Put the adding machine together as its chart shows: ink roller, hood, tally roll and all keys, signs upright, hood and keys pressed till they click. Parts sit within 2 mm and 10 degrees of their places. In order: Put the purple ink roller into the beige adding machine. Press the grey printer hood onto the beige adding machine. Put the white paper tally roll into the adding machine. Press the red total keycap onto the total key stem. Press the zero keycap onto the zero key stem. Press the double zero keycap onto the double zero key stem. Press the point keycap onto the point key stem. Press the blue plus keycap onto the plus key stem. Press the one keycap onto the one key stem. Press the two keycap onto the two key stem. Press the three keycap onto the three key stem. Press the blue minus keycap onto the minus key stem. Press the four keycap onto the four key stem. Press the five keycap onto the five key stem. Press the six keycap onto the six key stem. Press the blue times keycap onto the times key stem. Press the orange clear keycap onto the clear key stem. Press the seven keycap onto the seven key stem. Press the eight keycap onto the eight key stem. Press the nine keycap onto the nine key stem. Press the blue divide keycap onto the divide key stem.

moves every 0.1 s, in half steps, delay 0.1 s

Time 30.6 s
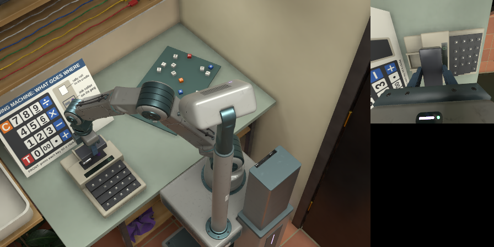C555 R398883487501600500564500423049e467776462

hold
hold
R502498500
hold
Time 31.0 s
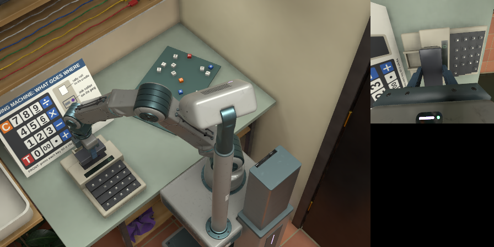C555 R398884486500600500564500424049e466776462

hold
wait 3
R500512502
R500524502500498500500
R500528500
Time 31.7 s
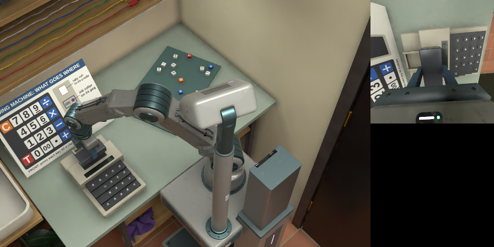C555 R398887486501600500565500424049e465777462

R500526500
R500522500
R500518500
R500514500
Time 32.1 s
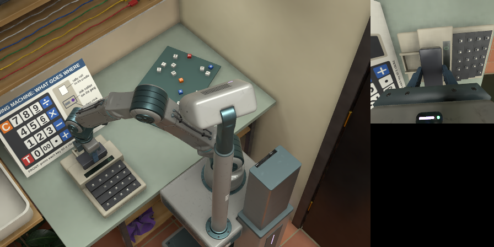C555 R397892486500600500565500424049e463779463

R500512500
R500512500
R500514500
R500518500
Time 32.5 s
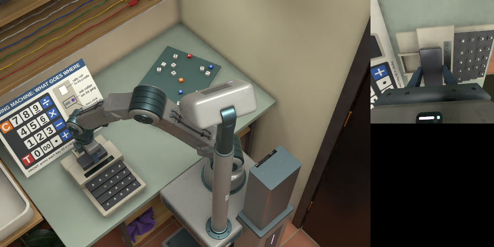C555 R397893486500600500565500424049e462779463

R500524500500500500500
hold
hold
R500516502
R500508502
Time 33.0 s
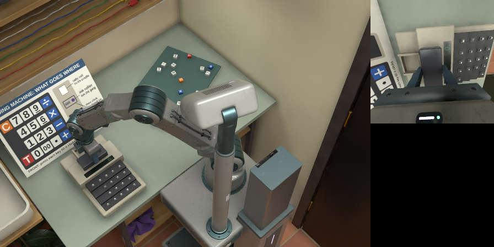C555 R398894486500600500565500424049e461780463

R500502502
R500498502
R500496500
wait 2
R500500500
